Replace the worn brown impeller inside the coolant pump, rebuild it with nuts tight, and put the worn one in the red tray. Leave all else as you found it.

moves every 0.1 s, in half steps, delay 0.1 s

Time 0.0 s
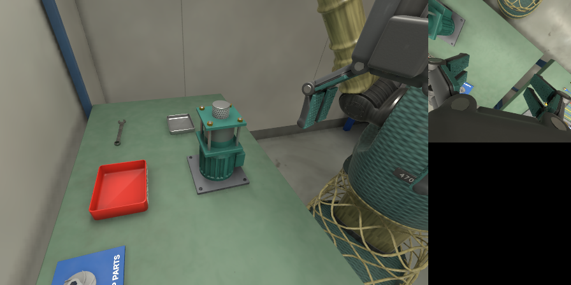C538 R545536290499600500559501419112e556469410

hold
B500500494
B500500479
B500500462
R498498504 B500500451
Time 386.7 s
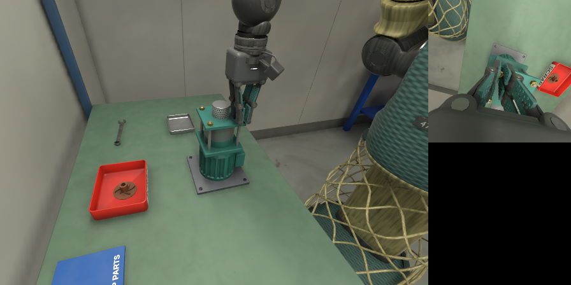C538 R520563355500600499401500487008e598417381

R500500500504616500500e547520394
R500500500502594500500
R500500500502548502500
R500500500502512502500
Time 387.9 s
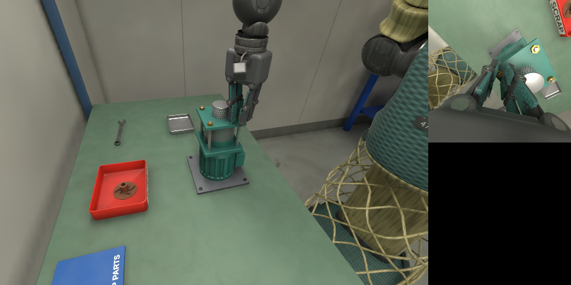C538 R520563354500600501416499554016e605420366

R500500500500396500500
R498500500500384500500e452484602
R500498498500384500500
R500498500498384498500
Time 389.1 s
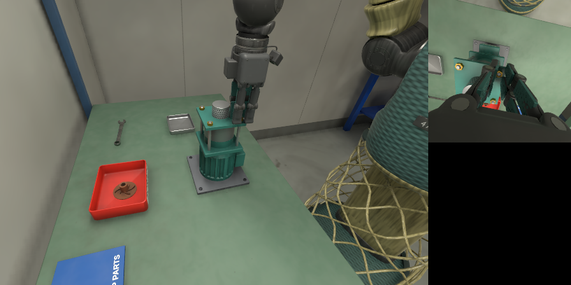C538 R520563354500600500541500409016e573425427

R500500498500386500500
R500500500500384500500
R500500500500384498500e446562575
R502502500500384498500
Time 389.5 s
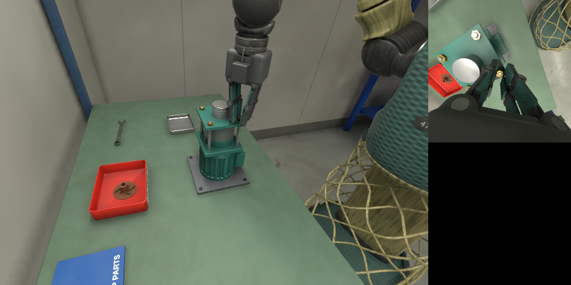C538 R520563354500600501596500472016e561437444

R500502500498384500500e451564562
R502500500498384500500
R502500500500384500500e460560548
R500500498500386500500
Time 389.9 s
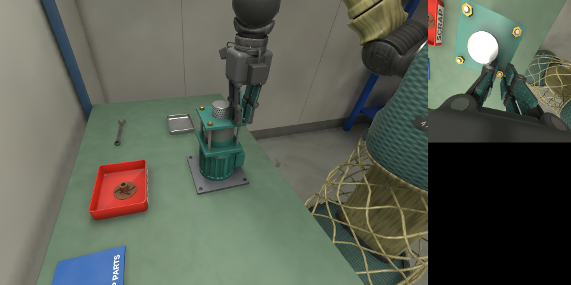C538 R521563354500600501583500556016e551450456

R500500498500388500500
R502500498500388500500e473552532
R502500500500404500500
R500500500500444498500
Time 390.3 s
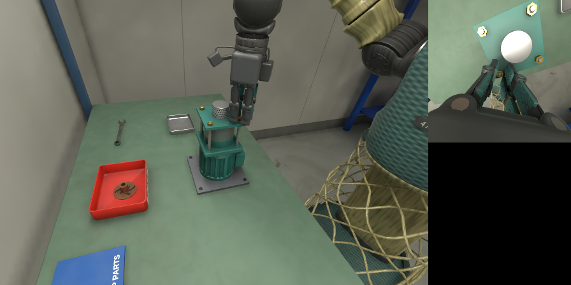C538 R520563354500600501519499598016e546461463

hold
hold
hold
R500500500498500500484
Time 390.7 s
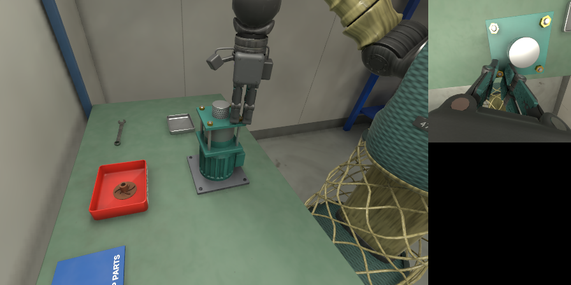C538 R520563354500600501510499599016e545461463

hold
hold
hold
R500500498502514500500
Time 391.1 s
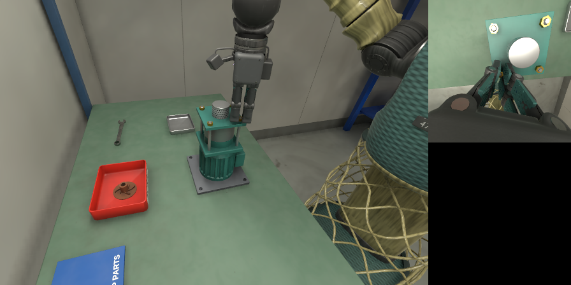C538 R520563354500600500510500599008e545462464

R502500500502556500500
R502500500500594502500e520460480
R502500500500608502500
R502500500502612500500
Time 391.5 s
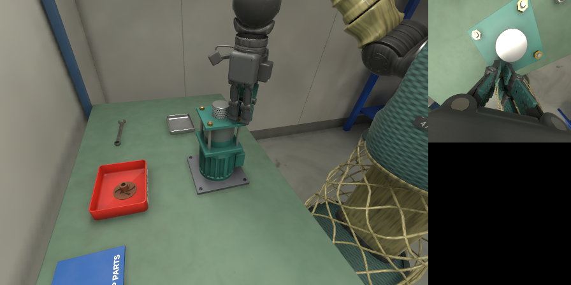C538 R520563354500600500563500577008e549454460

R502500500502614500500e533446459
R502500498502616500500
R502500500500616500500
R502500500502616500500e545440440
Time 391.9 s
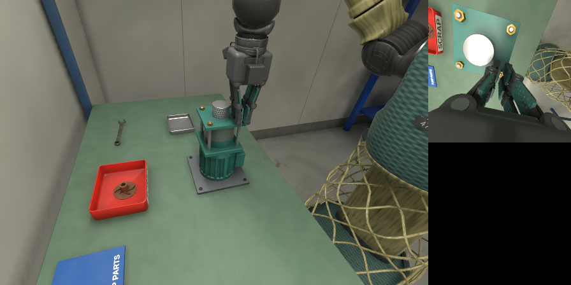C538 R520563354500600500600500503008e557442450

R502500500502616500500
R502500500502618500500
R502500500502618500500e550442422
R502500500502618500500
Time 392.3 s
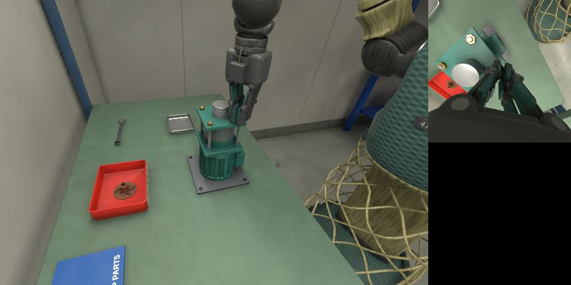C538 R520563354500600500566500425008e567430435

R502500500502616500500
R502500500502616500500
R502500500502616500500e556466405
R502500500502616500500
